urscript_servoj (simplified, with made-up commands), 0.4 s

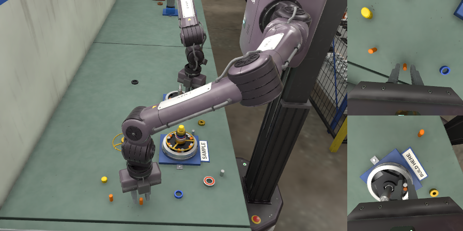R joints 88 13 -116 113 -66 -13 127, 312 -13 55, 0 1 -100, -88 47 0, 12. L joints 90 65 -124 75 -57 8 -146, 460 493 30, 0 0 -100, -93 -37 0, 27. Torso joints 774. Base. Camera 377 1003 762, 0 -78 -62, -100 -4 5
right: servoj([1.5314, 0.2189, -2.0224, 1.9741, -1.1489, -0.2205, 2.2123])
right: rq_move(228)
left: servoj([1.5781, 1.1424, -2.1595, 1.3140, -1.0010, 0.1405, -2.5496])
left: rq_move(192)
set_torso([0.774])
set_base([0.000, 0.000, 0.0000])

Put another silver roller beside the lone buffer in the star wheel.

right: servoj([1.5289, 0.2167, -2.0242, 1.9687, -1.1476, -0.2202, 2.2093])
right: rq_move(193)
left: servoj([1.5768, 1.1406, -2.1592, 1.3098, -1.0004, 0.1427, -2.5502])
left: rq_move(235)
